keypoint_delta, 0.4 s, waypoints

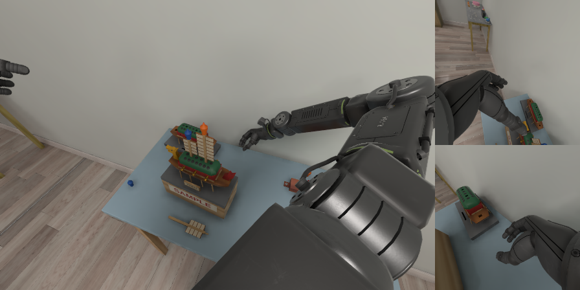R 111 554 506, -61 72 -33, -13 32 94, 28, tips 13 19 105, 20 59 105, 5 60 105, -8 34 56, -18 32 50. L -316 127 265, 54 58 61, 84 -33 -42, 81, tips 13 10 103, 18 -89 104, 3 -90 105, -11 -90 102, -24 -88 86. Base. Head -42 47. Camera 668, 0 74 68, 100 0 0

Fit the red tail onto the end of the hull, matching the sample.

R645501401483512548509508539t500501500i500500500m500500500r500500500l501500499 L501500500499500499499499499 B500500500
